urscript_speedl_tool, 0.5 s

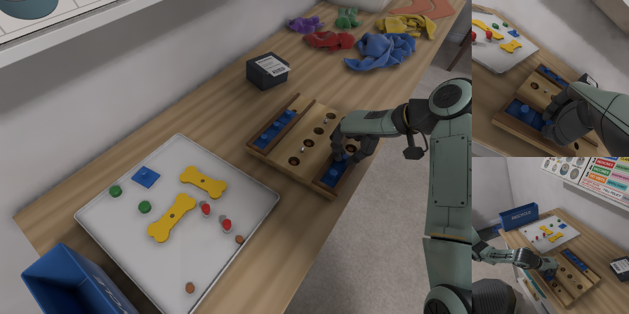R 272 515 412, 0 100 1, -72 0 69, 8, tips 20 42 149, 31 68 150, 8 71 150, -13 51 68. Base. Camera 573, -2 78 63, 100 3 0

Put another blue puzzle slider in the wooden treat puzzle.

speedl(in_tool([0.001, -0.001, -0.001, 0.00, 0.00, 0.00]), a=5)
rq_move(229)
set_thumb([-0.002, -0.023, 0.007])
set_index([0.002, 0.013, 0.003])
set_middle([0.001, 0.015, 0.004])
set_ring([0.000, 0.000, 0.000])
set_base([0.000, 0.000, 0.000])
